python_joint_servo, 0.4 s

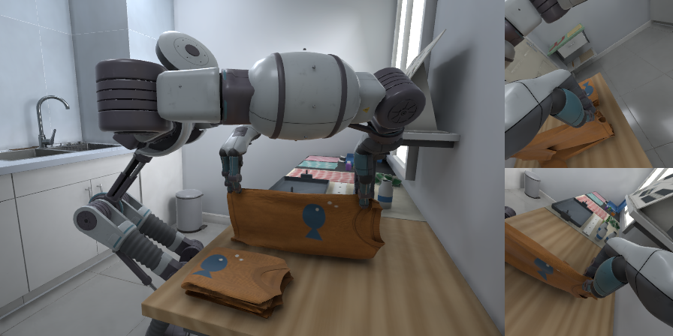R joints -26 103 63 86 131 -75 -70, 687 -523 167, 1 2 -100, 28 96 2, 0, tips 21 44 153, 30 64 155, 7 64 154. L joints 132 -7 -88 104 93 -52 7, 378 -416 164, 0 -1 -100, 29 96 -1, 0, tips 20 -48 153, 30 -62 155, 7 -63 154. Torso joints 289. Base. Camera 429 -1160 358, 0 98 -19, 100 1 1
right.servo_j([-0.461, 1.802, 1.102, 1.505, 2.295, -1.316, -1.221])
right.gripper.move(0.000)
right.move_thumb(0.021, 0.044, 0.153)
right.move_index(0.030, 0.064, 0.155)
right.move_middle(0.007, 0.064, 0.154)
left.servo_j([2.311, -0.131, -1.530, 1.820, 1.617, -0.916, 0.117])
left.gripper.move(0.000)
left.move_thumb(0.020, -0.048, 0.153)
left.move_index(0.030, -0.062, 0.155)
left.move_middle(0.007, -0.063, 0.154)
torso.move(0.289)
base.move(0.000, 0.000, 0.000)

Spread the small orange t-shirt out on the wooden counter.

right.servo_j([-0.459, 1.802, 1.102, 1.502, 2.295, -1.320, -1.222])
right.move_thumb(0.025, 0.080, 0.138)
right.move_index(0.028, 0.038, 0.143)
right.move_middle(0.007, 0.053, 0.148)
left.servo_j([2.314, -0.134, -1.525, 1.818, 1.620, -0.919, 0.119])
left.move_thumb(0.026, -0.083, 0.137)
left.move_index(0.028, -0.038, 0.143)
left.move_middle(0.007, -0.052, 0.148)
